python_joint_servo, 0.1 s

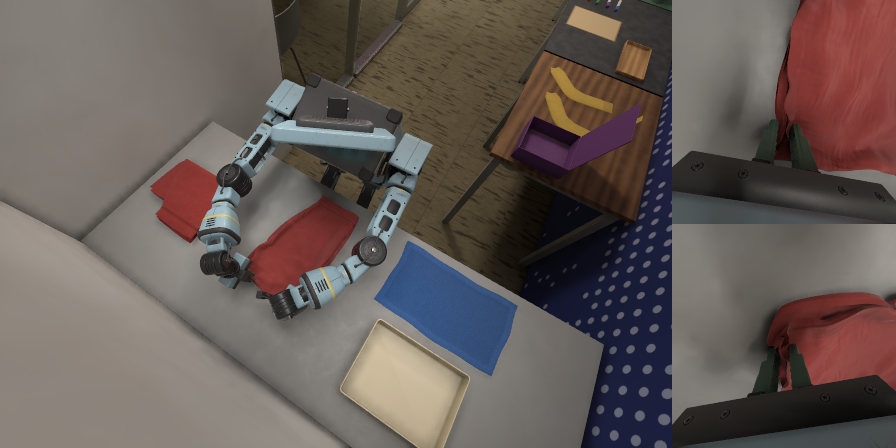R joints 117 6 -73 41 -91 97 -55, 650 -71 797, -19 21 -96, -98 -1 19, 15. L joints 118 9 -77 44 89 -98 -55, 651 106 797, -18 -14 -97, -98 1 19, 18. Torso joints 282. Base. Camera 775 320 1907, -39 -18 -90, -49 87 4
right.servo_j([2.045, 0.106, -1.278, 0.718, -1.588, 1.690, -0.951])
right.gripper.move(0.015)
left.servo_j([2.065, 0.163, -1.336, 0.760, 1.555, -1.716, -0.965])
left.gripper.move(0.018)
torso.move(0.282)
base.move(0.000, 0.000, 0.000)

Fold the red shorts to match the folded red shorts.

right.servo_j([2.038, 0.117, -1.276, 0.742, -1.585, 1.691, -0.938])
right.gripper.move(0.012)
left.servo_j([2.059, 0.173, -1.335, 0.783, 1.556, -1.718, -0.951])
left.gripper.move(0.013)
